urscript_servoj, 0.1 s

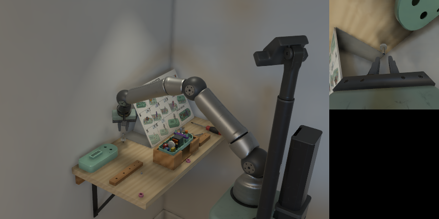R joints 7 49 14 68 -35 52 66, 749 -54 85, 27 -28 -92, 71 70 0, 24. Torso joints 529. Base. Camera -376 1331 1080, 48 -75 -44, -83 -55 4
servoj([0.1204, 0.8632, 0.2407, 1.1916, -0.6098, 0.9032, 1.1443])
rq_move(199)
set_torso([0.529])
set_base([0.000, 0.000, 0.0000])

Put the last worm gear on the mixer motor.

servoj([0.1187, 0.8699, 0.2375, 1.1934, -0.6114, 0.8952, 1.1477])
